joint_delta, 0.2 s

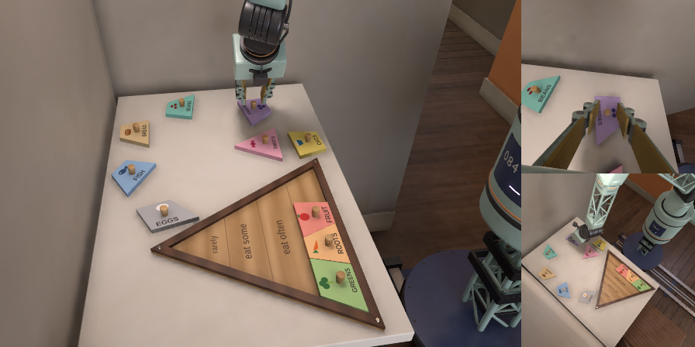R joints 20 51 118 88 -31 -21, 656 -415 54, -1 -54 -84, -100 1 0, 44. Torso joints 153. Camera 787 665 698, -11 -75 -65, -99 14 0

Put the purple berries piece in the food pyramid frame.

R500507500486501515500
